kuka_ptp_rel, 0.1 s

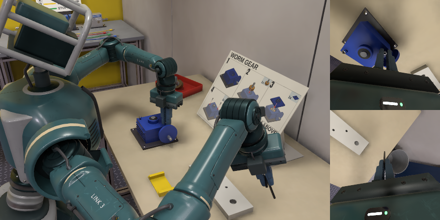R joints 114 80 -91 112 -91 87 -23, 453 -388 185, 44 0 -90, 74 -57 36, 4. L joints 101 37 -94 108 -81 90 105, 421 123 76, 0 1 -100, 56 -83 -1, 9. Torso joints 313. Base. Camera 28 -831 666, 33 82 -47, 92 -38 -2

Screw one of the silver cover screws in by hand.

R: PTP_REL {A1 -0.07, A2 0.06, A3 -0.04, A4 0.09, A5 -0.06, A6 -0.10, A7 0.03}
R: GRIP(0.5)
L: PTP_REL {A1 -0.37, A2 0.12, A3 0.32, A4 0.23, A5 -0.43, A6 0.08, A7 -12.82}
L: GRIP(0.4)
SET_torso({t1 0.8})
